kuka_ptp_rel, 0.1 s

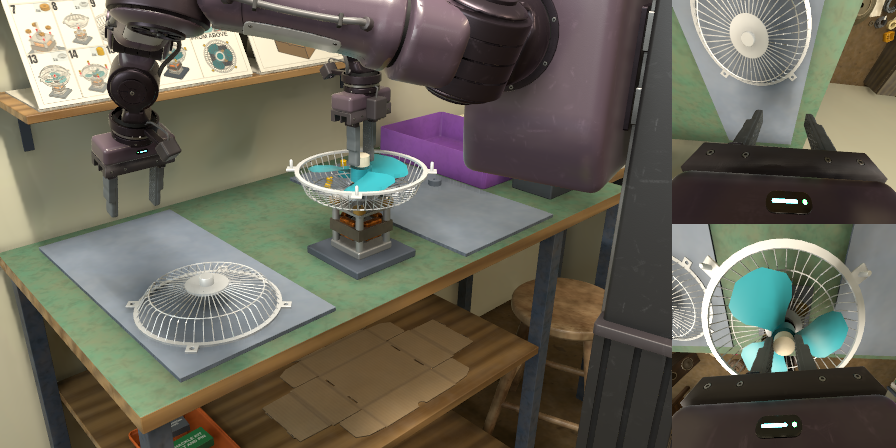R joints 116 30 -120 113 -66 15 -3, 431 -113 201, -1 1 -100, -12 -99 -1, 29. L joints 110 44 -122 88 -58 6 -59, 610 259 196, 29 -7 -96, 23 97 0, 60. Torso joints 778. Base. Camera -218 866 589, 54 -74 -41, -81 -58 -1

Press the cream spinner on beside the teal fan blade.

R: PTP_REL {A1 -0.05, A2 0.00, A3 0.00, A4 0.10, A5 0.06, A6 -0.17, A7 0.12}
R: GRIP(38.8)
L: PTP_REL {A1 -0.02, A2 0.04, A3 -0.01, A4 0.07, A5 0.03, A6 -0.06, A7 0.02}
